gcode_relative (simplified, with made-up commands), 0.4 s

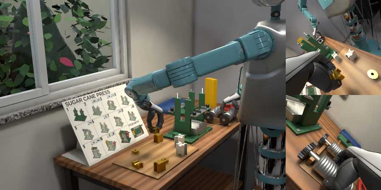R 323 -276 42, -1 0 -100, 100 7 -1, 42, tips 15 18 124, 20 75 125, 4 76 125. L 423 339 132, 1 6 -100, 19 98 6, 22, tips 15 -29 124, 21 -66 125, 4 -66 125. Base. Camera -343 1433 647, 58 -77 -26, -80 -60 -2

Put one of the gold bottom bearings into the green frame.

T1 G91 G1 X0.0 Y0.0 Z0.0 A0.0 B0.0 C0.0 S27.6
T2 G91 G1 X1.1 Y-83.2 Z53.1 A0.1 B0.0 C1.5 S7.1
